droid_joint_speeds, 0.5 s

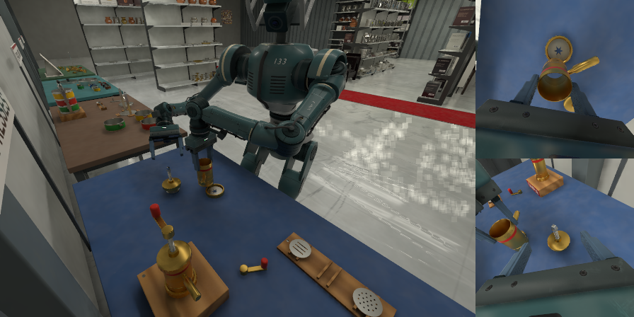R joints 17 44 -20 108 -102 56 -34, 498 -177 132, 47 69 -56, 83 -56 0, 94. L joints 65 5 -72 86 -117 103 169, 435 -39 117, 1 1 -100, 100 8 1, 59. Torso joints 399. Base. Camera 849 497 545, -64 -57 -52, -66 75 -1

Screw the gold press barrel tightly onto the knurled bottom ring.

[0.00, 0.00, 0.00, 0.00, 0.00, 0.00, 0.00, 0.14, -0.04, 0.18, 0.02, 0.17, 0.01, 0.01, 0.01, 0.54, 0.000, 0.000, 0.000, 0.000]
